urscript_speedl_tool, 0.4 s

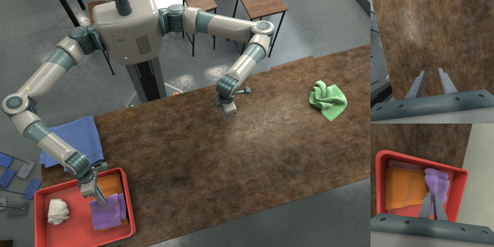R -425 1131 120, 13 89 -44, 24 -46 -85, 10. L 152 1047 508, 8 100 3, 27 0 -96, 44. Base. Camera 1238, -4 91 40, 100 4 0

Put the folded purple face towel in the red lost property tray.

speedl(in_tool([0.001, -0.081, 0.024, 0.09, -0.01, -0.01]), a=5) # right
rq_move(242) # right
speedl(in_tool([0.000, 0.000, 0.000, 0.00, 0.00, 0.00]), a=5) # left
rq_move(166) # left
set_base([0.000, 0.000, 0.000])
